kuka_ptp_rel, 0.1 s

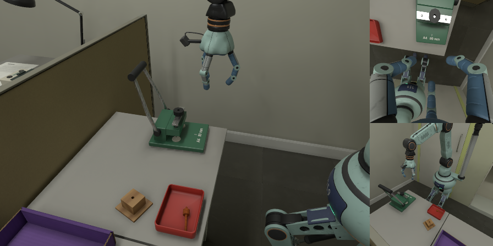R joints 17 8 103 3 59 92, 417 -125 235, 1 -1 -100, -34 -94 1, 70, tips 0 -43 146, 38 21 146, -37 22 146. Torso joints 162. Base. Camera 325 568 557, 21 -79 -57, -97 -26 0

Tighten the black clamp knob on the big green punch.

END
